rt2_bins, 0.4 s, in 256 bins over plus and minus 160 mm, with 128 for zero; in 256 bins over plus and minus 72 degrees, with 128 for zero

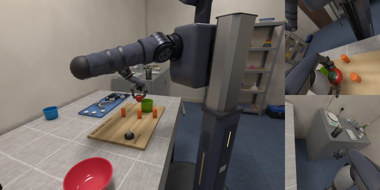R 529 -281 1057, 0 0 -100, 100 0 0, 96, tips 15 -12 123, 23 106 124, 6 106 125, -10 40 66, -21 39 59. L 292 225 889, 0 0 -100, 35 94 0, 41, tips 15 -18 124, 24 -74 125, 7 -73 125, -10 -42 56, -22 -41 51. Base. Camera -469 594 1185, 84 -44 -32, -47 -88 -2

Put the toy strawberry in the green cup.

0 128 128 128 128 128 128 0 128 128 128 128 128 128 128 128 128 128 128 128 128 128 128 128 128 128 128 128 128 186 128 128 128 128 128 128 128 128 128 128 128 128 128 128 128 128 128 109
